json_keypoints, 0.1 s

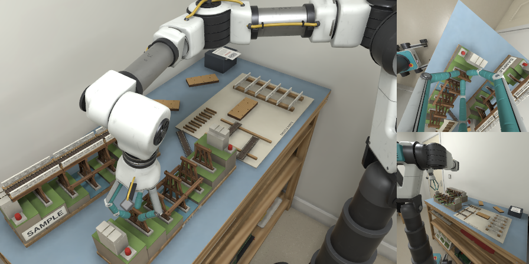R 597 27 196, 16 -13 -98, 73 -65 20, 21, tips 0 -16 200, 15 9 199, -15 8 200. Base. Camera 500 481 817, -7 -75 -66, -100 9 0
{"arm": {"points": [577.9, 42.1, 313.4, 582.0, 40.0, 191.7, 611.7, 13.5, 200.0], "thumb": [0.0, -15.7, 199.6], "index": [15.0, 8.6, 199.4], "middle": [-14.9, 8.5, 199.9]}, "base": [0.0, 0.0, 0.000]}

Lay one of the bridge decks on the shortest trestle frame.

{"arm": {"points": [541.6, -22.6, 316.3, 543.0, -23.2, 194.6, 572.9, -50.4, 202.0], "thumb": [0.0, -15.5, 199.5], "index": [15.1, 8.7, 199.4], "middle": [-15.0, 8.4, 199.9]}, "base": [-0.1, 0.0, 0.000]}
